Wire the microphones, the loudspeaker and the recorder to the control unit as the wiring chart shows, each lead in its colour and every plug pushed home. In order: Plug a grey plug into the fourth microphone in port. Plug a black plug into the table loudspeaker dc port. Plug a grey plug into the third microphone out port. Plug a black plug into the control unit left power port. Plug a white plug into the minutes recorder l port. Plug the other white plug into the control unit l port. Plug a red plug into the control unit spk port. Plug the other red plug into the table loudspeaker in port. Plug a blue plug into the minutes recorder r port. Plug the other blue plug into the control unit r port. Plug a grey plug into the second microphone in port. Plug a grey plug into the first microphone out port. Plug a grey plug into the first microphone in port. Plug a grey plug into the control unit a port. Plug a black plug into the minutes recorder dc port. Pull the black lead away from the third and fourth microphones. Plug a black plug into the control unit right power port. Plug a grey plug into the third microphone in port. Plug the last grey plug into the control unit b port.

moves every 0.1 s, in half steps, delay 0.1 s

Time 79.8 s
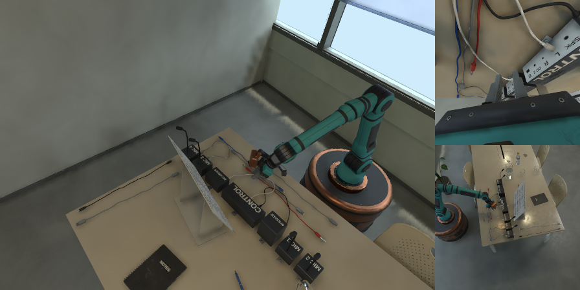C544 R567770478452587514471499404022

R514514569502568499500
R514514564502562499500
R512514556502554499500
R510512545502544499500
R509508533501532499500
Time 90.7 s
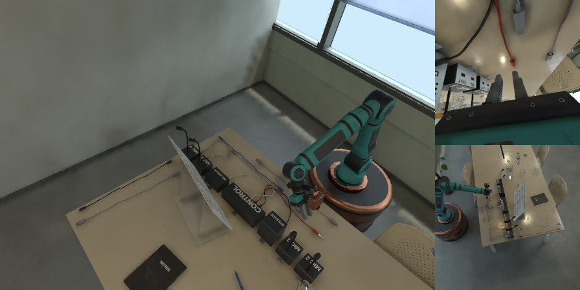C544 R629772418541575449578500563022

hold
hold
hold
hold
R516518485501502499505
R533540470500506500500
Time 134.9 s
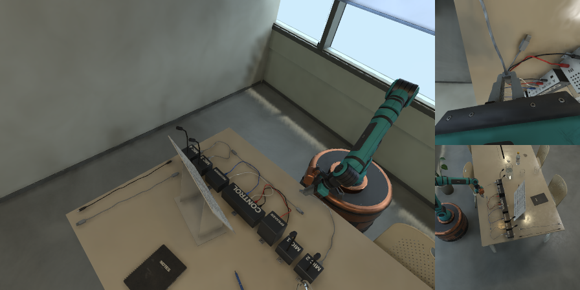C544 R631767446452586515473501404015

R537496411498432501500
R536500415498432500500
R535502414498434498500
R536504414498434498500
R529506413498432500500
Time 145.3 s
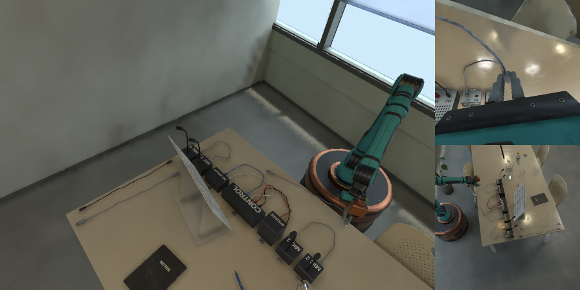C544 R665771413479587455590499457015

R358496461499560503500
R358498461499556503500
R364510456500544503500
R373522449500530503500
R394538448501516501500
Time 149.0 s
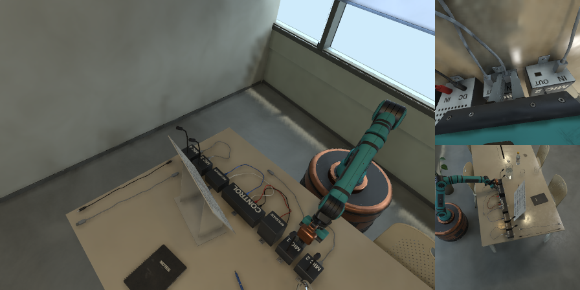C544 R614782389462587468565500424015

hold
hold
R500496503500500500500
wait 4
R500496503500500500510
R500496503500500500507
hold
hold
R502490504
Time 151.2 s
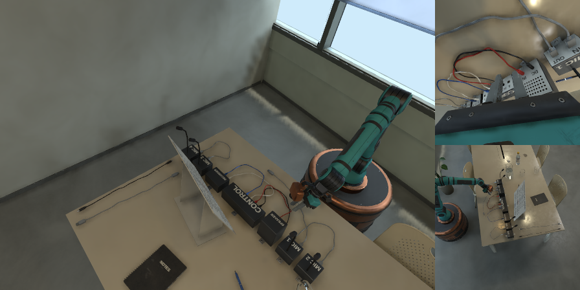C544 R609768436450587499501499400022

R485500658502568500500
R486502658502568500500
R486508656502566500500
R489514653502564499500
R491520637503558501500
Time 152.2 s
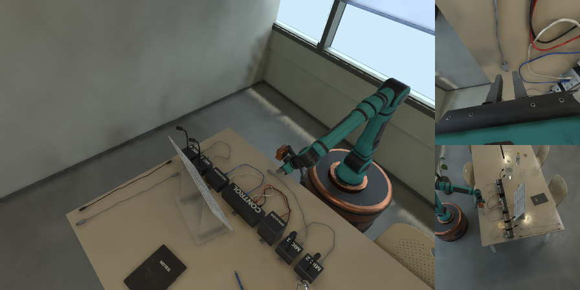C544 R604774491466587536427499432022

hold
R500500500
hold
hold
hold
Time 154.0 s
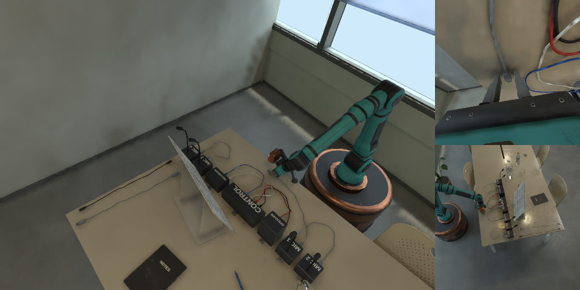C544 R599788497466587536427500432029

hold
hold
hold
R503496500500498500471
hold
hold
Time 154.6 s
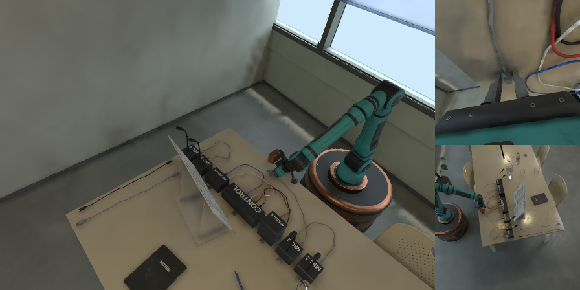C544 R599788497466587536428500431015

R501498501
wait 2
R501460499
R504424490500494500500
R511404463500474500500
R518416433500452500500
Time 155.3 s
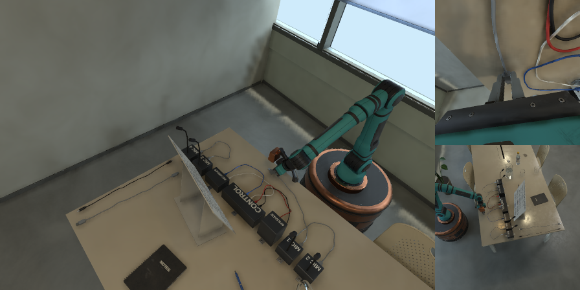C544 R599780495465587535429500429015

R518438411501438501500
R515454409498434501500
R511472413498432501500
R505482420498432501500
R501492425498432501500
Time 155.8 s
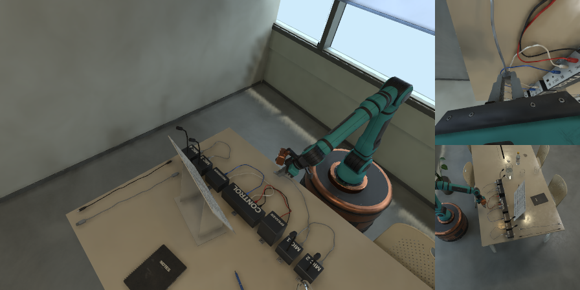C544 R602768476452587515471501404015

R497498429498432500500
R495502432498432500500
R495504432498430500500
R494504433498430500500
R489506433498432500500
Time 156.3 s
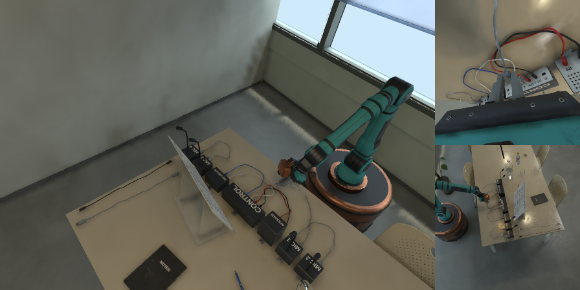C544 R601768460452587488525501403015

R470518425498438499500
R447530417498444499500
R432546422498460499500
R430554432499478502500
R442552451499492502500
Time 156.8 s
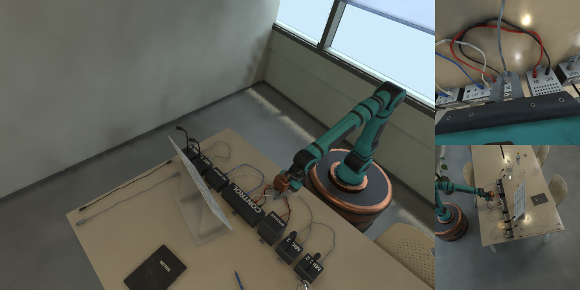C544 R590776441462587469564500423015

R457542464
R477524481
R491510492
hold
hold
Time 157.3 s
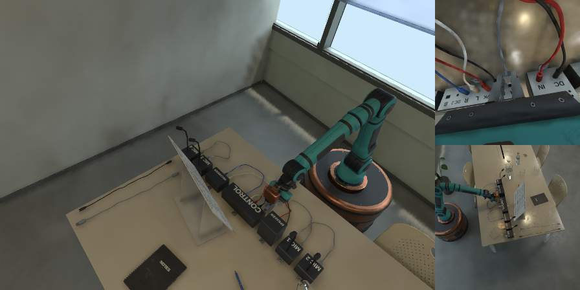C544 R584782436462587468565500424015

hold
R492498494500498500500
R483498486
R480498483
R485498487
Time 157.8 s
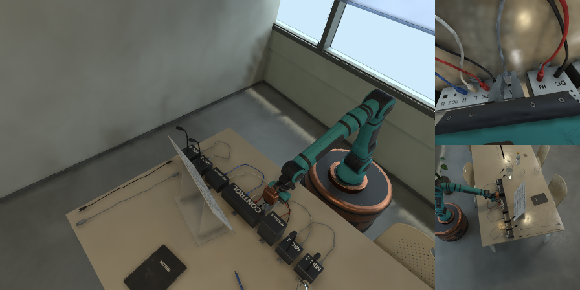C544 R581783434462587468565500424015

R489494491
R489496491
R489498491
R488496490
R488496490
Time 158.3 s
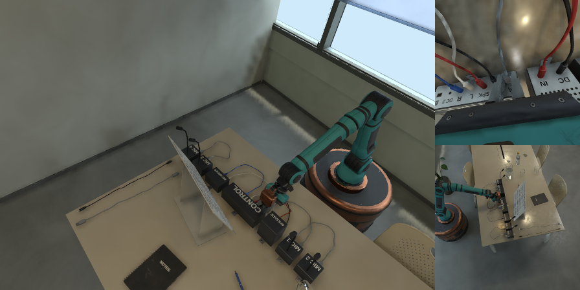C544 R579782432463587468565500424015

R486496488
R488496490
hold
R498496499
R502496501
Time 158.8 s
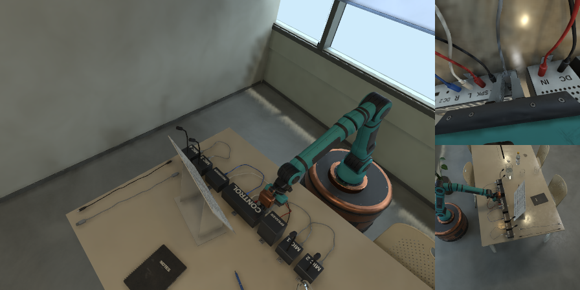C544 R578782431463587468565500424015

hold
R503496503
R502496501
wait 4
R503494503
hold
hold
R502496501
hold
hold
hold
R502498501
hold
hold
hold
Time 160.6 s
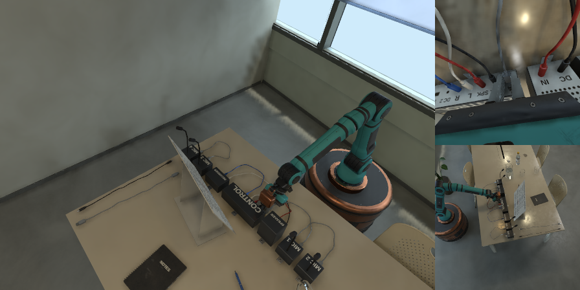C544 R578782431462587468565500424015

R502498501500500500510
R502498501500500500507
hold
hold
R500488503
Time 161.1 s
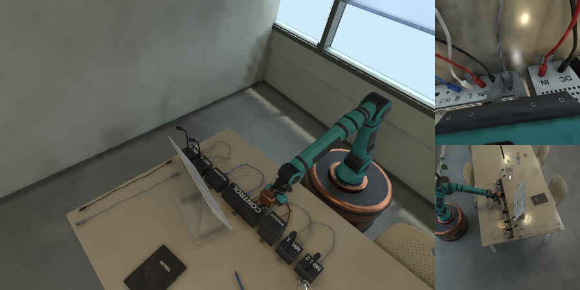C544 R578783431462587468565500424022

R500458513500502500500
R495428530500506500500
R487422570500518500500
R477438608500528500500
R470462634500534500500
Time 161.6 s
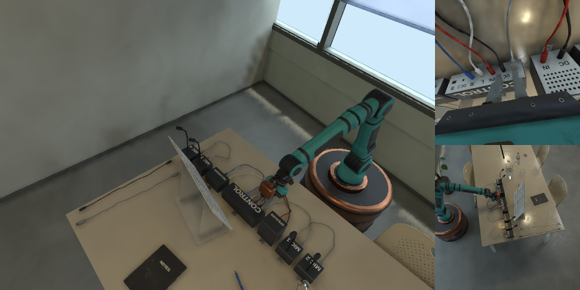C544 R576771442459587471558500418022

R468476642500536500500
R468488645500536500500
R469494647500538500500
R469496647502538501500
R470498646502538501500
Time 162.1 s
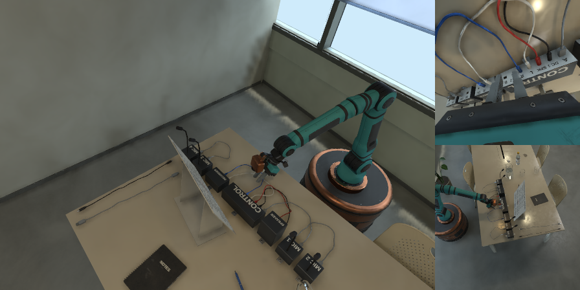C544 R568767475453587483532499405022

R469498646502538501500
R468498647502538501500
R469498647502538500500
R470500647502538500500
R471500646502538500500
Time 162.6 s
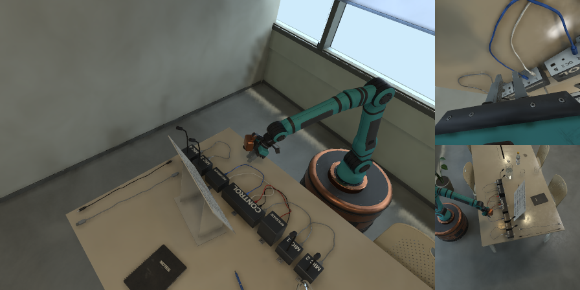C544 R561767508450587498503499400022

R472502645502538500500
R472506645502538502500
R472514641502536502500
R475520627502532502500
R478522609502528500500
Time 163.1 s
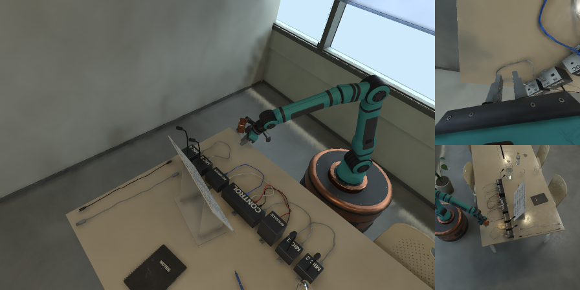C544 R554770541452587512475499403022

R483520585502522499500
R490516562502516499500
R495508534
R499502513501504502500
hold
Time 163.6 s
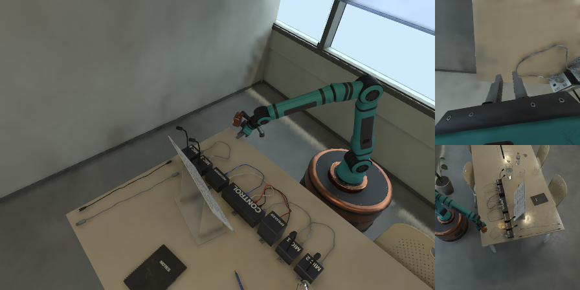C544 R551774554453587518464500407022

hold
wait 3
R503498497
hold
hold
hold
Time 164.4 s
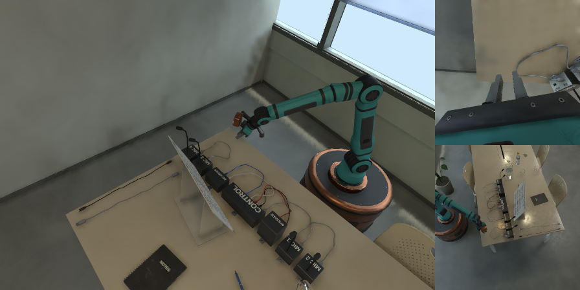C544 R551774553453586518464500407022

hold
B501498500
B502494501
B504489502
B505484503
B507480504
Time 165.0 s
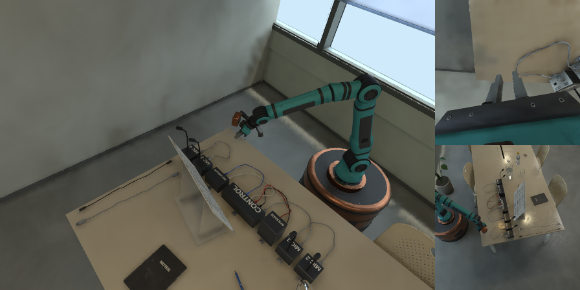C544 R547774556453586518464500407022

B508476505
B510472506
B511468506
B513464507
B514460507
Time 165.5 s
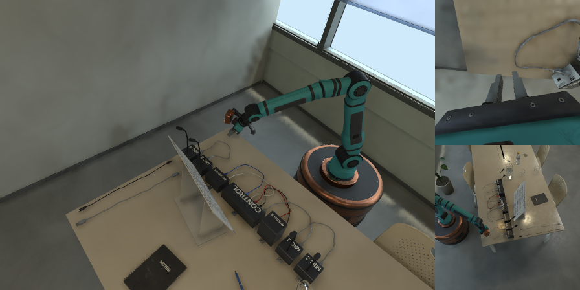C544 R536774560453586517466500406022

B515456508
B516453509
B518450510
B519446510
B520443511
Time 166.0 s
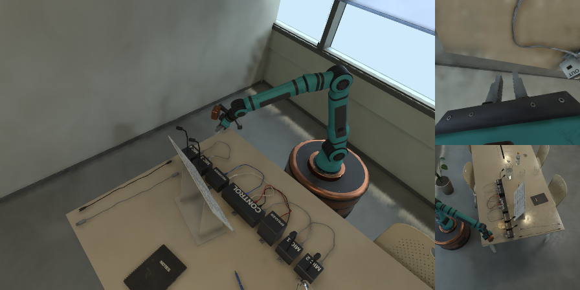C544 R515774569452586515469500405022

B521440512
B522438512
B522436512
B523434513
B524432513
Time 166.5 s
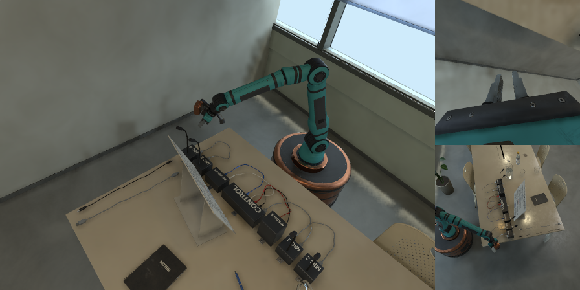C544 R488774579452586513473500404022

B525430513
B525429514
B526427514
B526426514
B526426514
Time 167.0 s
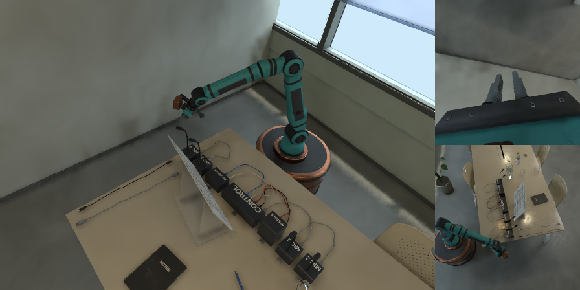C544 R452774590451587511479500402022

B526426514
B526426514
B526426514
B526427514
B526427514
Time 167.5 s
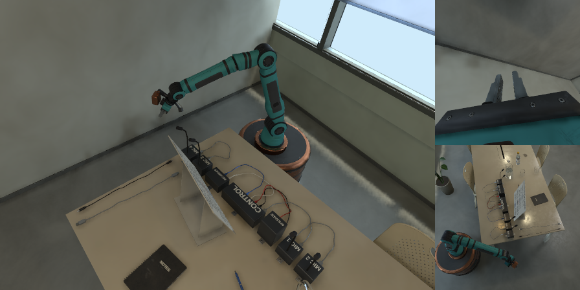C544 R422774597450586508483500401022

B526428514
B525429514
B524431514
B524433513
B523435512
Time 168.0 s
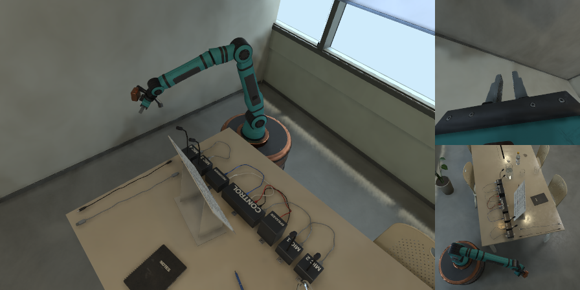C544 R387774604450586506489500401022

B522437512
B521439512
B521442511
B520445511
B518448510
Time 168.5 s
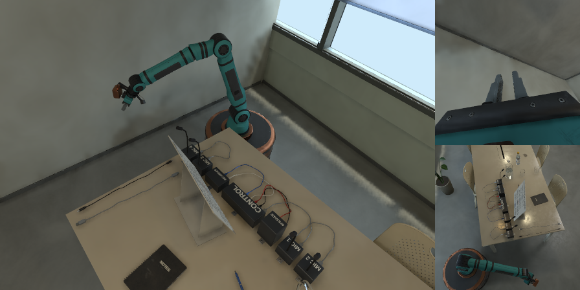C544 R360774608450587503493500400022

B517451509
B516454508
B515458508
B513462508
B512466507
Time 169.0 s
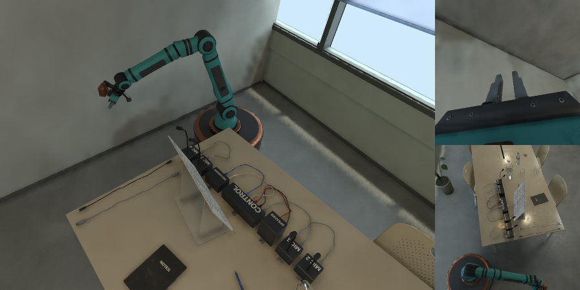C544 R341774610450587502496500400022

B510470506
B509474505
B507478504
B506482503
B505487503
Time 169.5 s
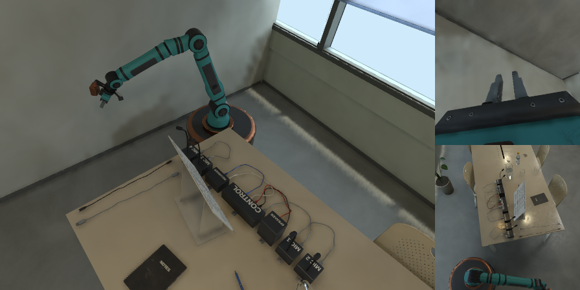C544 R330774612450587501497500400022

B503491502
hold
B503497504
B510494512
B519488524
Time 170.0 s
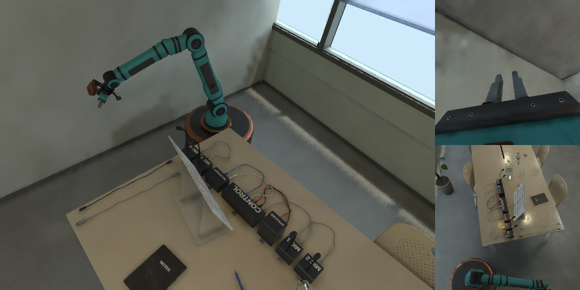C544 R328773606450586500500500400022

B527483535
B536478546
B543474556
B550471564
B555468570
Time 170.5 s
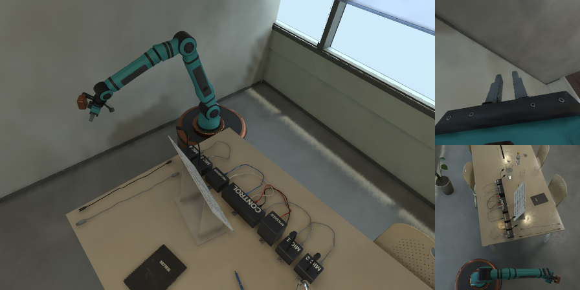C544 R326774565451587492516500401022

B559466574
B560465578
B561465579
B561465578
B559466574
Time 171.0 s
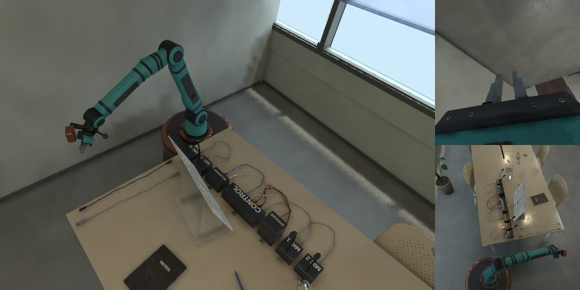C544 R338774497455587478543500410022

B554468569
R503496504500500500500 B549471563
R502494504 B543475556
B536479546
B527483535
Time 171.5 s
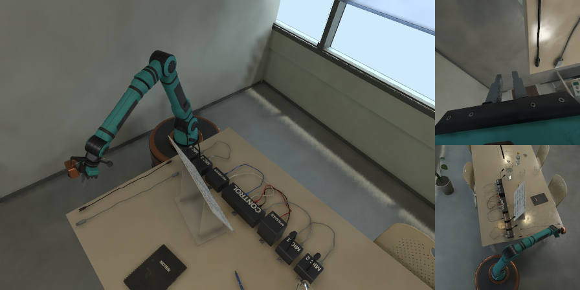C544 R360774447460587470561500421022

B518488524
B508494512
hold
hold
hold
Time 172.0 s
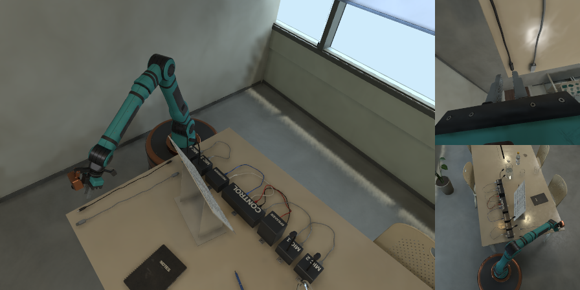C544 R366773439462587468565500424022

hold
hold
hold
R490516481500502500503
R478536461
R471556451
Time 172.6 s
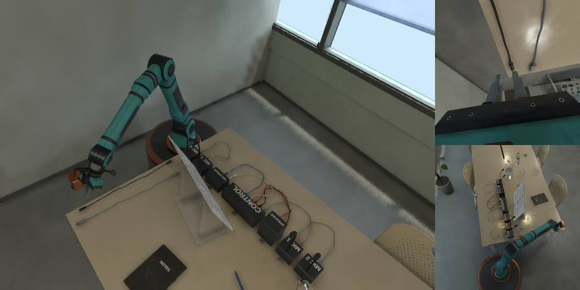C544 R364777435462587468564500423025

R473558461
R481548479
R491540489
R498522499
hold
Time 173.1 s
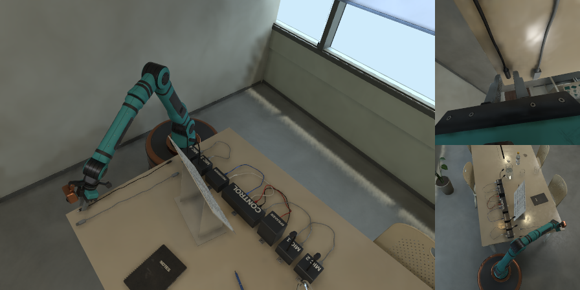C544 R359788429462587468564500423025

R502498501
hold
hold
R502496501500500500475
hold
hold
